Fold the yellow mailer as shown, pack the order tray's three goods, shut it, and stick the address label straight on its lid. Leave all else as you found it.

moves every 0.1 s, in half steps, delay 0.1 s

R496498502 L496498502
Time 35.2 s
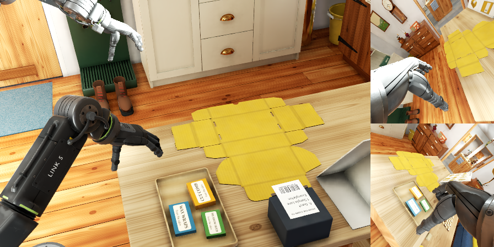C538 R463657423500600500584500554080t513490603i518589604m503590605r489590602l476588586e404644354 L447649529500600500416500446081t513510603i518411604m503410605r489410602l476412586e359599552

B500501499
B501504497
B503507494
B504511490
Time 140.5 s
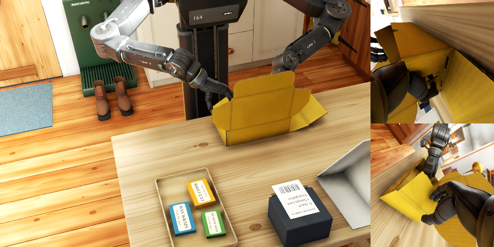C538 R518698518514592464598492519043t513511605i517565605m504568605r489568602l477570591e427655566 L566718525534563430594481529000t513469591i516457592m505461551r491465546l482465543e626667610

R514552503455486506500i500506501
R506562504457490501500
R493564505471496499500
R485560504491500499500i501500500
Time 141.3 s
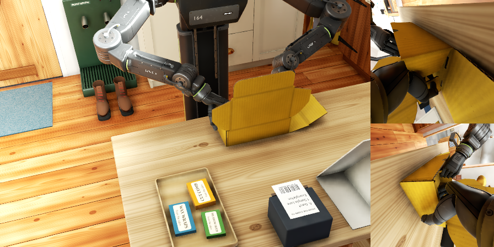C538 R518715518513584448596501526046t513511605i517572605m504568605r489568602l477570591e427662568 L566718526534563430594481529000t513469591i516457592m505461551r491465546l482465543e626667610

Ri501496500
Ri501496500
Ri501495500
hold
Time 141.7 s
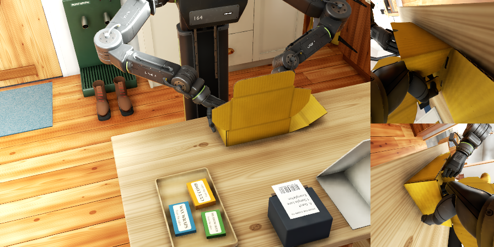C538 R517716519512586451597501526045t513511605i518570605m504568605r489568602l477570591e427662568 L566718526534563430594481529000t513469591i516457592m505461551r491465546l482465543e626667610

Rt500505500i500499500m500495500r500495500l500494500
R498500501i500501500
Rt500505500m500495500r500495500l500494500
R496500502t500505500m500501500r500495500l500494500
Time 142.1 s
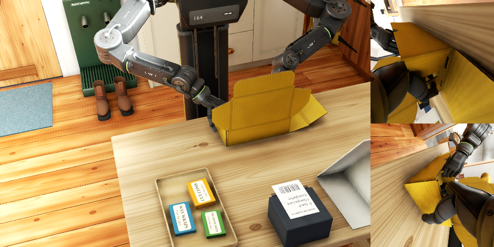C538 R517716519512586451597501526040t513515605i518570605m503565605r490564602l477565591e427662568 L566718526534563430594481529000t513469591i516457592m505461551r491465546l482465543e626667610

Rt500504500r500495500l500494500
R496500500t500504500r500495500l500495500
Rt500505500r500500499l500495500
R496500500r500501500l500495500
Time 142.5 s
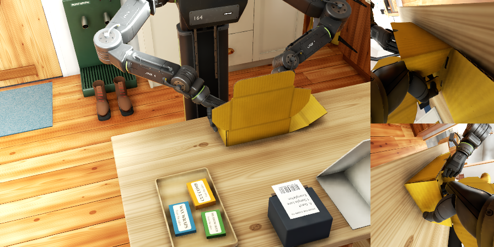C538 R517716519512586451597501526036t513520605i518571605m503567605r489561602l477558592e427662568 L566718526534563430594481529000t513469591i516457592m505461551r491465546l482465543e626667610

Rt500505500l500495500
Rt500504500l500495500
Rt500504500l500499500
Rt500505500l501501500
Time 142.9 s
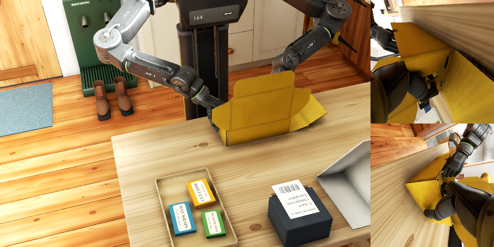C538 R516716519512586451597501526031t513525605i518571605m503567605r489562602l476553592e426662568 L566718526534563430594481529000t513469591i516457592m505461551r491465546l482465543e626667610

Rt500505500l501501500
Rt500505500
Rt501514494i499491499m500495499r500501500l500511500
Rt503529485i499482498m500491498
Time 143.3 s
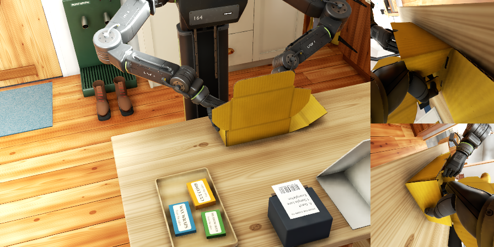C538 R516716518512586451597501526028t513529605i518571605m503567605r489562603l477554592e426662568 L566718526534563430594481529000t513469591i516457592m505461551r491465546l482465543e626667610

Rt506538475i499476495m500487496r500500499
Rt505534477i500482496m500490497r500498499
Rt505534478i500481495m500490497r501494499l500498500
Rt505532479
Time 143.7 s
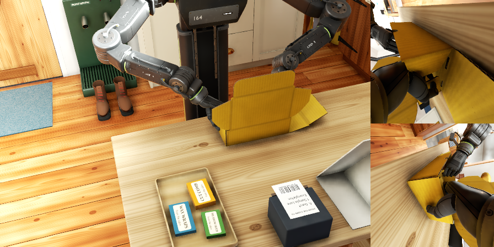C538 R515716518512586451597501526009t513538601i518559604m503559603r489561602l477564592e426662568 L566718525534563430594481529000t514469591i516457592m505461551r491465546l482465543e626667611

R506496504493500499500t504526483i499487496m500492498r500495499
R504496505483500496500i499486496r500496499l500498500
R504496505488500497500l500498500
R504498500504500500500m501492498l500498500e508490492
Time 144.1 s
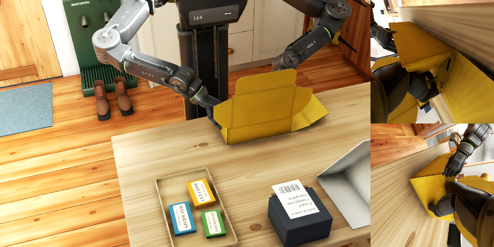C538 R515716518513584447597501526003t513541601i517557604m503557603r490558601l477561592e425662569 L566719526534563430594481529000t514470591i516457592m505461551r491465546l482465543e626667611

R506502499519500505500r500496499l500498500
R507502497528500505500l500498500
R506502499519500503500
R507496501499500498500l500501500
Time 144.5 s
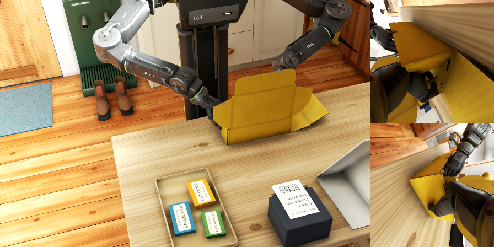C538 R515716518511589456597501526003t513541601i517557604m504557604r490557601l477559592e427660567 L566719526534563430594481529000t514470591i516457592m505461551r491465546l482465543e626667611

R506496504488500497500
hold
R505496502493500499500l500499500
Rt504527482
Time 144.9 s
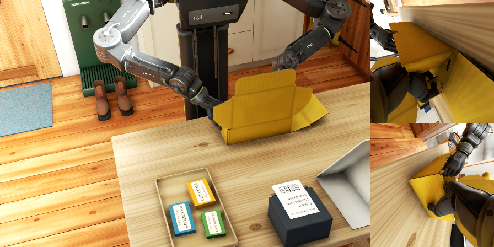C538 R515716518512587452597501526003t513540601i517556604m504557604r490557601l477560592e426661568 L566719526534563430594481529000t514470591i516457592m505462551r491465547l482465543e626667611

hold
Rl500501500
R505500502497500499500t504527483r500496499 Lt503482488i504515487r500499500
R506506499488500497500
